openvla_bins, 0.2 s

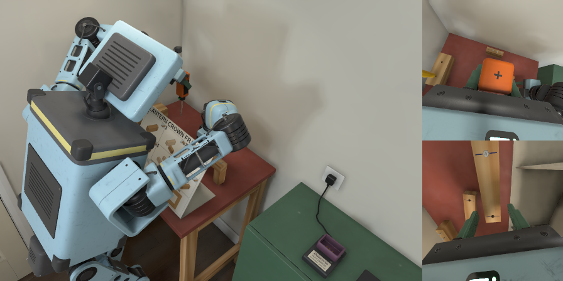R -21 33 1409, -15 72 68, -64 46 -62, 64. L -114 -243 1363, 37 31 87, 73 49 -49, 42. Base. Camera 1072, 8 -76 -65

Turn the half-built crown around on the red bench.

125 129 133 130 139 146 147 128 128 128 128 128 128 74 128 128 128
